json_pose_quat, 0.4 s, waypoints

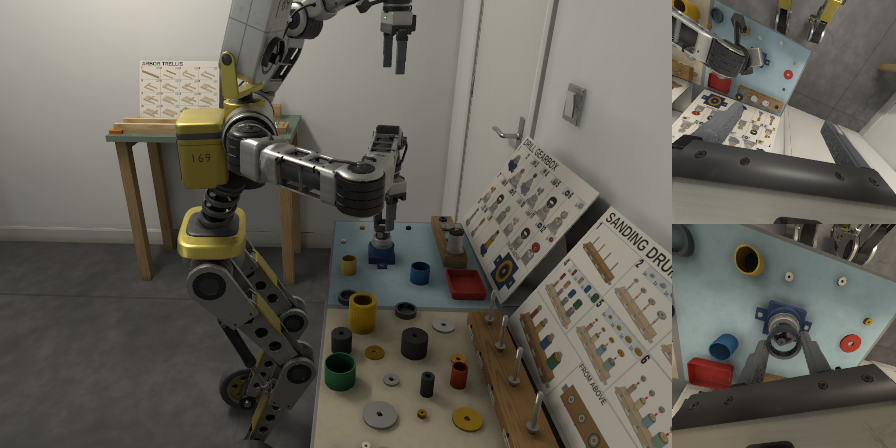R 361 -182 101, 0 0 -100, -32 95 0, 45. L 401 -47 452, 0 0 -100, 0 100 0, 110. Base. Camera 83 -1243 613, 13 89 -43, 99 -15 0
{"right": {"position": [0.361, -0.182, 0.101], "rotation": [0.000, -0.162, 0.987, 0.000], "gripper": 0.045}, "left": {"position": [0.401, -0.047, 0.452], "rotation": [0.001, 0.000, 1.000, 0.000], "gripper": 0.110}, "base": [0.000, 0.000, 0.000]}

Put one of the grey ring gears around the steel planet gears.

{"right": {"position": [0.360, -0.182, 0.085], "gripper": 0.035}}
